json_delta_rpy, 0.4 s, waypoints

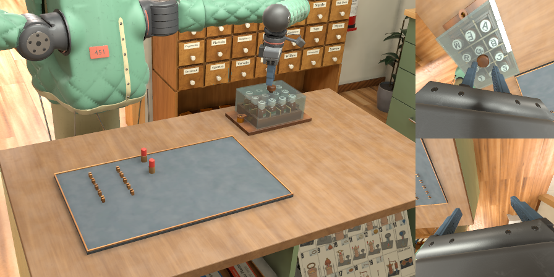R 598 -619 283, 0 0 -100, 0 -100 0, 110. L 556 385 150, 0 0 -100, 67 -74 0, 34. Base. Camera 1794 -727 861, -71 50 -50, 56 83 4

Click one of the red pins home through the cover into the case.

{"right": {"position": {"x": 0.2, "y": -0.2, "z": 0.2}}, "left": {"position": {"x": 5.3, "y": -75.0, "z": 40.2}, "rotation": {"roll": 0.1, "pitch": 0.1, "yaw": 1.9}}}
